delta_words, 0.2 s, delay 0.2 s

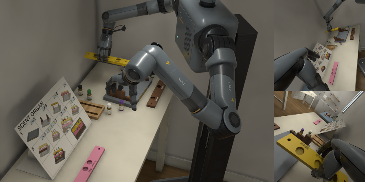R -131 1122 1848, 0 100 0, -28 0 -96, 44, tips 18 16 124, 26 76 125, 6 76 124, -15 76 121. L -9 787 1026, -1 100 0, 53 1 -85, 96, tips 17 13 122, 29 -106 123, 6 -107 125, -18 -107 121. Base. Camera 1308, 2 59 81, 100 -4 0

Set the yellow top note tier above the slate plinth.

R right 21 up 42 near 11 ccw 23 close 15t503530493i499484497m500490497r500498500 L right 0 B500500500
